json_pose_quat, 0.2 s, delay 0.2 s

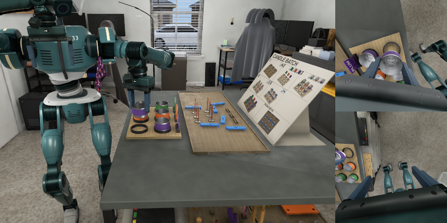R 417 1 275, 0 0 -100, 0 -100 0, 110. L 496 281 107, 0 1 -100, -72 -69 0, 57. Base. Camera 1312 128 430, -88 28 -38, 31 95 0
{"right": {"position": [0.417, 0.001, 0.275], "rotation": [0.000, -1.000, 0.000, 0.000], "gripper": 0.110}, "left": {"position": [0.496, 0.281, 0.107], "rotation": [0.003, -0.920, 0.391, 0.001], "gripper": 0.057}, "base": [0.000, 0.000, 0.000]}

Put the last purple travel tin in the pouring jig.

{"right": {"position": [0.416, 0.001, 0.275]}, "left": {"position": [0.504, 0.272, 0.062], "rotation": [0.005, -0.921, 0.390, -0.004], "gripper": 0.047}}
